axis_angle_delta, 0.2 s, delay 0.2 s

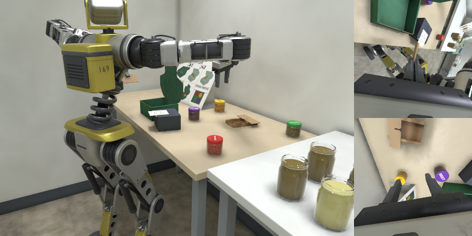R 514 -268 999, 20 10 -98, -96 22 -17, 62. L 284 166 1026, -18 -69 -70, -31 -64 70, 2. Base. Camera -670 -822 1250, 77 54 -32, 57 -82 0

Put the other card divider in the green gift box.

right position: 2.8 -6.9 -6.2; rotation: -0.14 0.45 -0.88 14.4; gripper: 6.5
left position: 0.0 0.0 0.0; gripper: 0.0
